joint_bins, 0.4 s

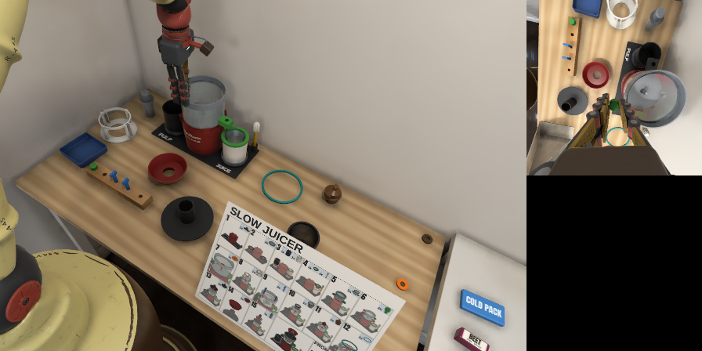R joints -7 19 25 79 0 56 -89, 659 78 289, 0 0 -100, 100 10 0, 19. Torso joints 252. Base. Camera 8 -369 904, 61 17 -78, 37 -92 9

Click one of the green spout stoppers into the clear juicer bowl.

150 158 113 92 130 149 90 19 128 128 128 128
